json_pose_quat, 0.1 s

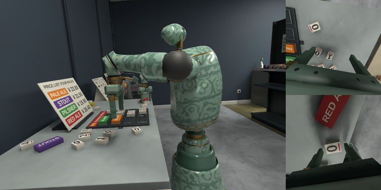R 352 -351 885, 0 -1 -100, -87 -49 1, 68. L 401 387 1003, 0 -1 -100, 0 100 -1, 110. Base. Camera 206 1041 1188, 12 -98 -18, -99 -11 -7
{"right": {"position": [0.352, -0.351, 0.885], "rotation": [0.004, 0.863, -0.505, 0.000], "gripper": 0.068}, "left": {"position": [0.401, 0.387, 1.003], "rotation": [0.002, 0.000, 1.000, -0.003], "gripper": 0.110}, "base": [0.000, 0.000, 0.000]}

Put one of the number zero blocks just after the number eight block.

{"right": {"position": [0.352, -0.351, 0.875]}}
